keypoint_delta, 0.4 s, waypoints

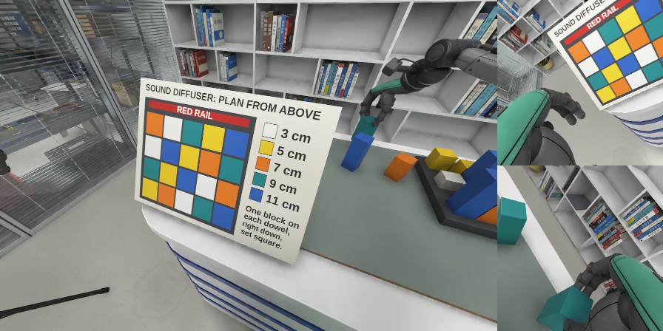R 386 264 523, 0 100 0, -9 0 100, 34, tips 15 22 124, 23 71 125, 6 71 125, -10 40 62, -21 40 56. L -314 138 121, 1 100 0, -20 0 -98, 62, tips 15 -8 124, 24 -86 125, 6 -86 125, -10 -40 66, -21 -39 60. Base. Head 0 22. Camera 390, 0 66 75, 100 0 0

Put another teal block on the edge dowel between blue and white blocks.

R534447436509500516489500482t501519495i500489498m500490497r500501496l500501497 L500500499t500500500i500500500m500500500r500500500l500500500 B500500500
